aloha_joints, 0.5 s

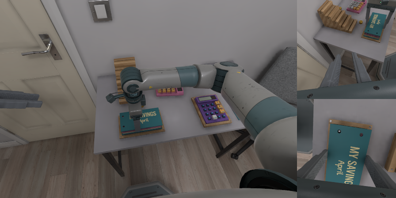R joints 66 20 -84 114 -112 96 2, 473 -14 56, 0 0 -100, 100 0 0, 100. L joints 10 73 -1 125 -80 66 -26, 501 332 244, 35 -61 -71, -87 -50 0, 30. Torso joints 721. Base. Head -10 53. Camera 128 -11 658, 60 -11 -80, -17 -98 0
[0.175, 1.275, -0.026, 2.182, -1.404, 1.149, -0.453, 0.23, 1.152, 0.344, -1.474, 1.988, -1.956, 1.678, 0.034, 0.78, 0.721, 0.000, 0.000, 0.000, -0.176, 0.917]

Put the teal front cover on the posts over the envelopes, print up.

[0.170, 1.277, -0.022, 2.182, -1.401, 1.148, -0.456, 0.23, 1.145, 0.343, -1.481, 1.983, -1.967, 1.671, 0.031, 0.74, 0.721, 0.000, 0.000, 0.000, -0.175, 0.917]
